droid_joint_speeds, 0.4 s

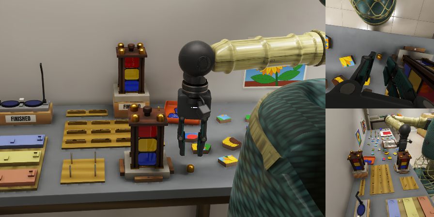R joints 99 20 90 119 100 89 -70, 528 114 875, -1 0 -100, 21 98 0, 32. Torso joints 482. Base. Camera -481 383 1426, 90 -17 -40, -17 -98 3

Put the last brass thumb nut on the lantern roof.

[-0.06, 0.00, -0.07, 0.02, -0.09, -0.05, -0.24, 0.71, 0.000, 0.000, 0.000, 0.000]
